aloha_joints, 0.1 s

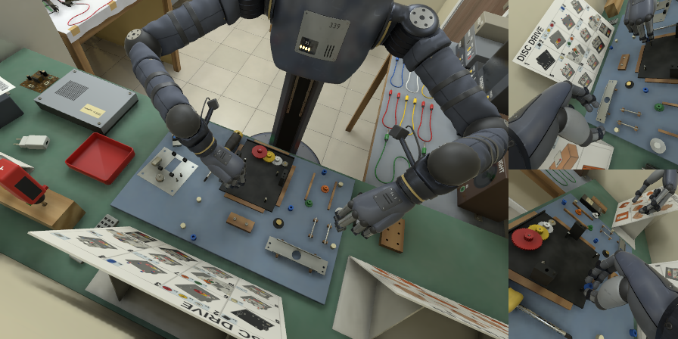R joints 61 48 -65 100 96 -63 -41, 506 -127 60, 2 6 -100, 13 99 6, 5, tips 15 36 124, 24 58 125, 6 54 126, -10 42 57, -22 42 51. L joints 68 46 -55 97 82 -74 -8, 575 170 165, 0 0 -100, -61 79 0, 35, tips 15 -22 125, 24 -72 126, 7 -72 125, -9 -40 66, -21 -39 60. Torso joints 653. Camera 869 -32 708, -54 -6 -84, -26 96 10
[1.194, 0.798, -0.952, 1.690, 1.427, -1.294, -0.140, 0.36, 0.015, -0.022, 0.125, 0.024, -0.072, 0.126, 0.007, -0.072, 0.125, -0.009, -0.040, 0.066, -0.021, -0.039, 0.060, 1.061, 0.834, -1.139, 1.746, 1.676, -1.094, -0.707, 0.05, 0.015, 0.036, 0.124, 0.024, 0.058, 0.125, 0.006, 0.054, 0.126, -0.010, 0.042, 0.057, -0.022, 0.042, 0.051, 0.653]

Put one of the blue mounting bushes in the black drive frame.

[1.194, 0.798, -0.952, 1.691, 1.427, -1.294, -0.140, 0.37, 0.015, -0.022, 0.125, 0.024, -0.072, 0.126, 0.007, -0.072, 0.125, -0.009, -0.040, 0.066, -0.021, -0.039, 0.060, 1.052, 0.859, -1.153, 1.781, 1.654, -1.032, -0.721, 0.00, 0.015, 0.043, 0.122, 0.023, 0.055, 0.124, 0.006, 0.049, 0.123, -0.011, 0.042, 0.056, -0.021, 0.042, 0.051, 0.653]
